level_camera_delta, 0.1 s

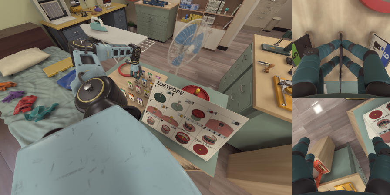R 424 267 -67, 0 100 0, -52 0 85, 112, tips 19 -66 131, 19 66 131, -19 66 131, -19 -66 131. L -78 543 600, 0 100 0, 54 0 84, 0, tips 18 7 130, 19 -7 131, -19 -8 130, -19 6 131. Base. Head 59 54. Camera 623, 0 81 59, 100 0 0

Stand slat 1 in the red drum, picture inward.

R500500500500500500500 L499475500t500486492i500526485m500522486r500477486 B500500500 E499500
